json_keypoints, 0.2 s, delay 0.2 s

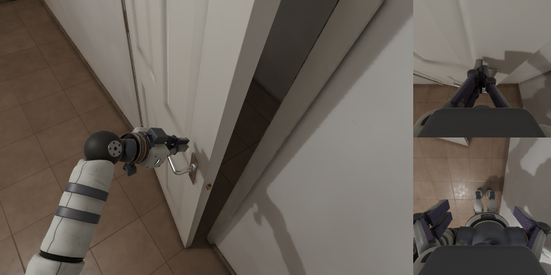R 279 38 1112, 0 0 -100, 0 -100 0, 120. L 622 313 1136, 77 -1 -64, 0 -100 0, 0. Camera 413 40 1698, 41 38 -83, 79 -60 12
{"right": {"points": [278.4, 38.4, 1232.4, 278.6, 108.4, 1112.4, 278.6, -31.6, 1112.4]}, "left": {"points": [529.4, 313.6, 1212.6, 621.5, 302.9, 1135.8, 621.6, 322.9, 1135.7]}}

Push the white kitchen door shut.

{"right": {"points": [278.5, 38.3, 1232.1, 278.6, 108.4, 1112.1, 278.5, -31.6, 1112.1]}, "left": {"points": [574.4, 300.0, 1177.9, 686.0, 288.8, 1134.0, 686.2, 308.8, 1134.0]}}
